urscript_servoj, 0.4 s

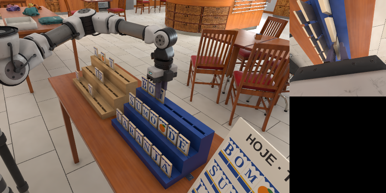R joints -29 103 91 100 77 87 20, 716 -190 185, -1 0 -100, 100 0 -1, 14. Torso joints 661. Base. Camera 269 -709 592, 49 69 -52, 82 -57 2
servoj([-0.4991, 1.7899, 1.5849, 1.7389, 1.3500, 1.5253, 0.3404])
rq_move(222)
set_torso([0.661])
set_base([0.000, 0.000, 0.0000])

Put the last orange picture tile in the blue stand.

servoj([-0.4997, 1.7988, 1.5747, 1.7355, 1.3396, 1.5344, 0.3424])
rq_move(194)
